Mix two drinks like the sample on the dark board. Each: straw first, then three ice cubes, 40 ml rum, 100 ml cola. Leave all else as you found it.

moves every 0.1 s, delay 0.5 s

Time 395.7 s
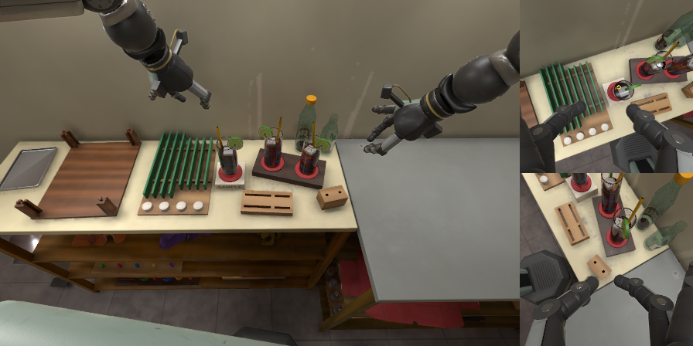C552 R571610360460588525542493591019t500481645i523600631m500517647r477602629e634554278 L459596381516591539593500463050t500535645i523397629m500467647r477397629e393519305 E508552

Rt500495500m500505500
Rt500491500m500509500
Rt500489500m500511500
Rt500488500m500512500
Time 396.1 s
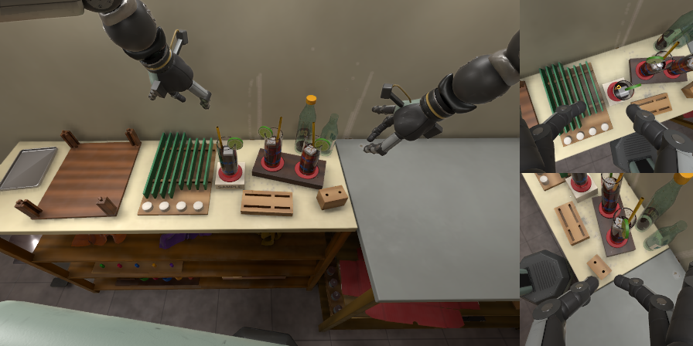C552 R571610360460588525542493591019t500481645i523600631m500517647r477602629e634554278 L459596381516591539593500463050t500535645i523397629m500467647r477397629e393519305 E508552

Rt500488500m500511500
hold
hold
hold
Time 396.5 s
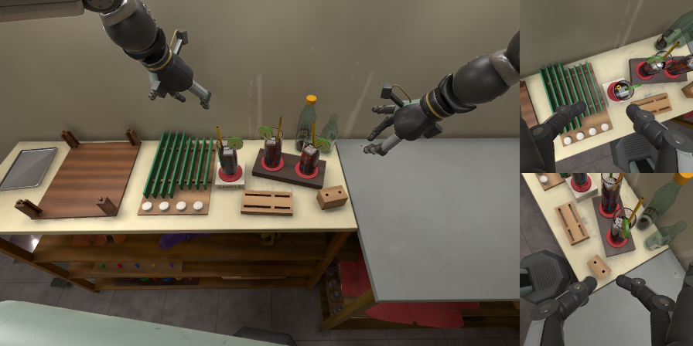C552 R571610360460588525542493591029t500476645i523600631m500523647r477602629e634554278 L459596381516591539593500463050t500535645i523397629m500467647r477397629e393519305 E508552

hold
hold
hold
hold
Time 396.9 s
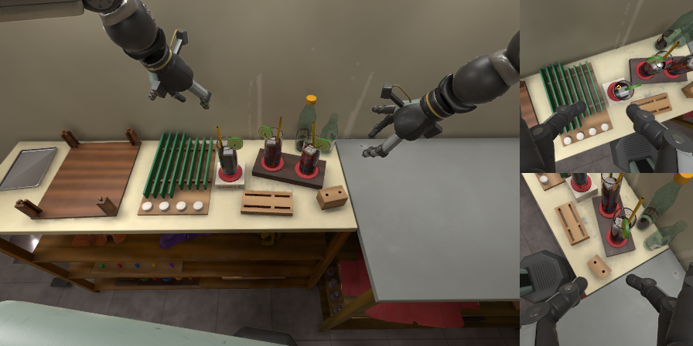C552 R571610360460588525542493591052t500465645i523600631m500534647r477602629e634554278 L459596381516591539593500463050t500535645i523397629m500467647r477397629e393519305 E508552

hold
hold
hold
hold
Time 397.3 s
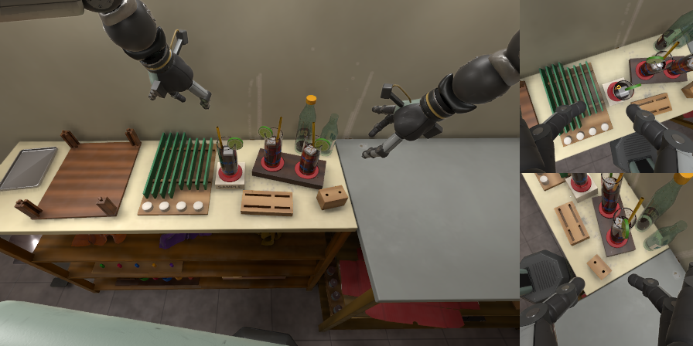C552 R571610360460588525542493591054t500463645i523600631m500535647r477602629e634554278 L459596381516591539593500463050t500535645i523397629m500467647r477397629e393519305 E508552

hold
hold
hold
hold
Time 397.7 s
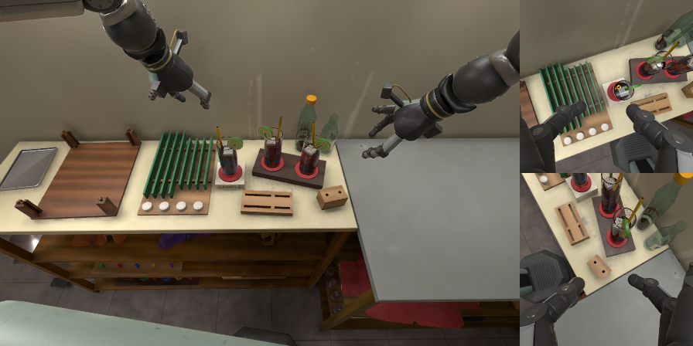C552 R571610360460588525542493591055t500463645i523600631m500535647r477602629e634554278 L459596381516591539593500463050t500535645i523397629m500467647r477397629e393519305 E508552

hold
hold
hold
hold
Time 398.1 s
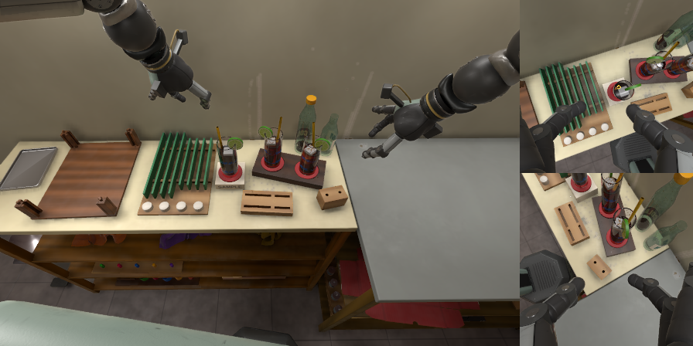C552 R571610360460588525542493591055t500463645i523600631m500535647r477602629e634554278 L459596381516591539593500463050t500535645i523397629m500467647r477397629e393519305 E508552

hold
hold
hold
hold
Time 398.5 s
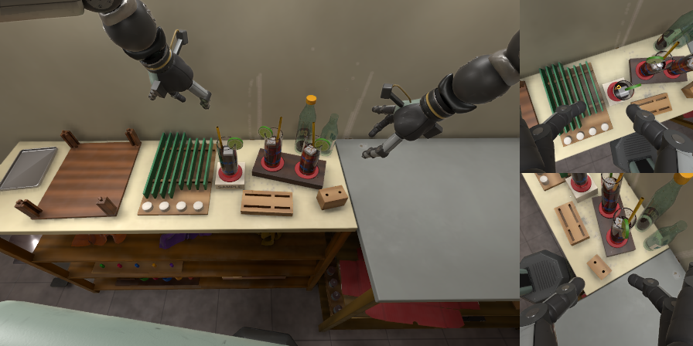C552 R571610360460588525542493591055t500463645i523600631m500535647r477602629e634554278 L459596381516591539593500463050t500535645i523397629m500467647r477397629e393519305 E508552

hold
hold
hold
hold
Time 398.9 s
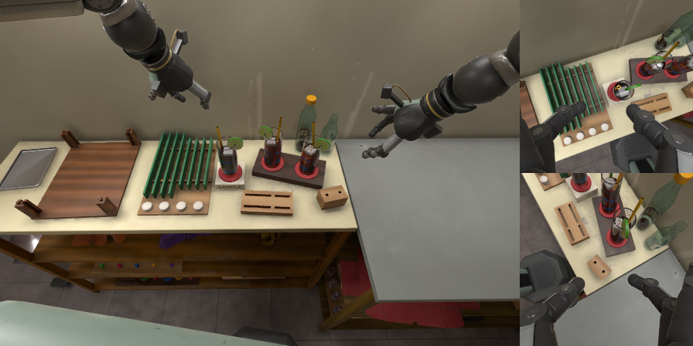C552 R571610360460588525542493591055t500463645i523600631m500535647r477602629e634554278 L459596381516591539593500463050t500535645i523397629m500467647r477397629e393519305 E508552

done
